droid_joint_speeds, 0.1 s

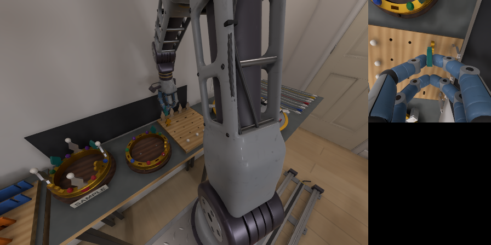R joints 15 18 109 0 53 -25, 780 -127 132, 0 0 -100, 99 17 0, 2, tips 18 -9 146, 18 10 147, -18 5 145, -18 -5 145. Torso joints 344. Camera 301 139 487, 60 -46 -65, -61 -79 0

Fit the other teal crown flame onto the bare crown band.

[-0.55, -0.14, 0.16, -0.03, -0.02, -0.14, 1.00, 0.000, 0.000, 0.000, 0.000, 0.000, 0.000, 0.000, 0.000, 0.000, 0.000, 0.000, 0.000, 0.000]
